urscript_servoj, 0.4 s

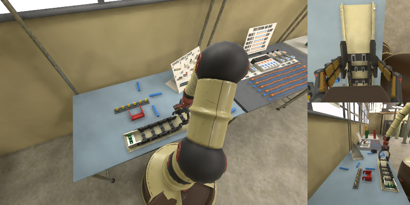R joints 50 -4 44 113 0 27 54, 280 -297 921, 0 0 -100, -97 24 0, 109. Torso joints 249. Base. Camera 32 147 1732, 48 -35 -81, -59 -81 0
servoj([0.8720, -0.0677, 0.7681, 1.9665, -0.0045, 0.4727, 0.9451])
rq_move(44)
set_torso([0.249])
set_base([0.000, 0.000, 0.0000])

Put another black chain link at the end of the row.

servoj([0.8684, -0.0621, 0.7788, 1.9699, -0.0030, 0.4551, 0.9484])
rq_move(59)
set_base([0.000, 0.000, 0.0001])
